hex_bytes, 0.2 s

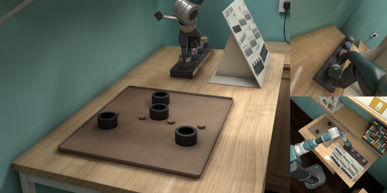R 145 414 1374, 0 100 1, 25 0 97, 58, tips 15 10 125, 24 83 126, 6 83 125, -10 40 65, -22 39 59. Base. Camera 494, -1 39 92, 100 3 0

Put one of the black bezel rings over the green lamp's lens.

8067FC7898027FB7C752B8027DE800800830800801831800800800800800800800800800800
